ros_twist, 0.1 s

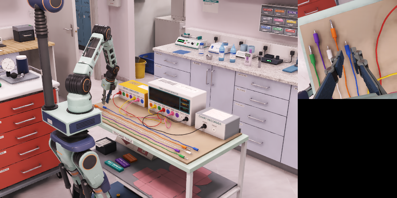R 457 348 73, -1 34 -94, 100 0 -1, 23. Base. Camera -983 -1633 1036, 64 68 -36, 73 -69 0

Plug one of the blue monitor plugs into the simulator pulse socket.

twist: {linear: {x: -0.008, y: 0.019, z: -0.047}, angular: {x: 0.00, y: 0.00, z: 0.00}}
gripper: {position: 0.023}
cmd_vel: {linear: {x: 0.000, y: 0.000}, angular: {z: 0.00}}
